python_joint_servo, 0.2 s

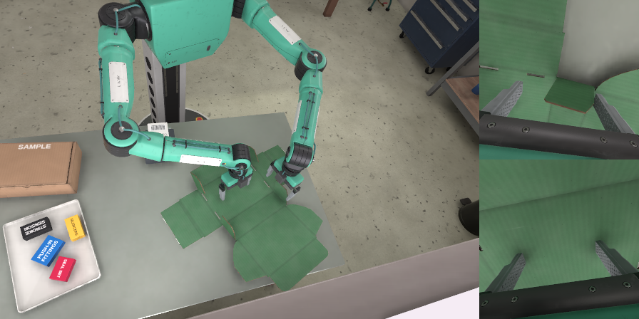R joints 77 25 -94 85 72 -76 59, 655 -87 16, 13 1 -99, -6 100 0, 110. L joints 85 12 -97 57 93 -77 -41, 740 52 69, 2 -7 -100, 100 6 2, 110. Torso joints 662. Base. Camera 976 -491 1058, -35 40 -85, 54 82 17
right.servo_j([1.350, 0.428, -1.632, 1.475, 1.263, -1.330, 1.033])
right.gripper.move(0.110)
left.servo_j([1.490, 0.207, -1.700, 0.997, 1.616, -1.342, -0.718])
left.gripper.move(0.110)
torso.move(0.662)
base.move(0.000, 0.000, 0.000)

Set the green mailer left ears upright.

right.servo_j([1.326, 0.419, -1.650, 1.454, 1.243, -1.306, 1.032])
left.servo_j([1.507, 0.235, -1.684, 1.066, 1.658, -1.404, -0.681])
torso.move(0.664)
